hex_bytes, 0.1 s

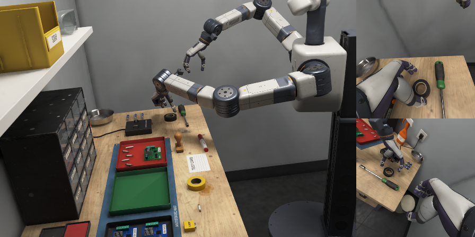R 43 491 1736, 0 100 0, -99 0 -12, 54, tips 15 12 124, 21 81 126, 4 81 125, -12 82 122, -27 84 109. L -103 620 1571, 26 95 18, 57 0 -82, 78, tips 15 0 125, 24 -94 126, 6 -93 125, -10 -40 66, -21 -39 60. Base. Camera 684, -4 40 92, 100 9 0

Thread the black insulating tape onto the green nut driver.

8008008008008008006EE8008008008008008008008008008008008008008008007DF80B85380080080030C800800800800800800800800800800800800800800800800800800
